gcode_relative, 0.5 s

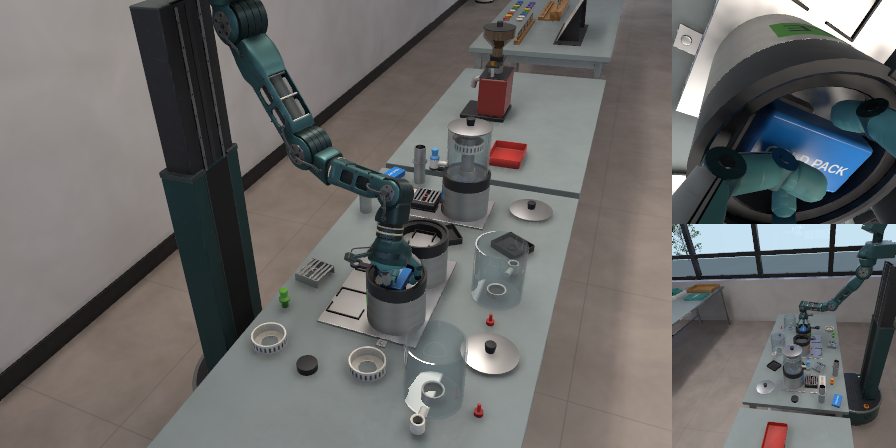R 520 -156 128, 1 25 -97, 2 97 25, 54, tips 0 19 125, 38 22 153, -38 22 153. Base. Camera 880 -1210 1008, -37 76 -54, 91 40 -5

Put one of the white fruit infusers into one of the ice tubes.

G91 G1 X0.5 Y-0.3 Z37.3 A0.0 B0.0 C0.0 S55.1
M100 (thumb) 0.0 0.1 0.9
M100 (middle) -1.4 0.6 -0.6
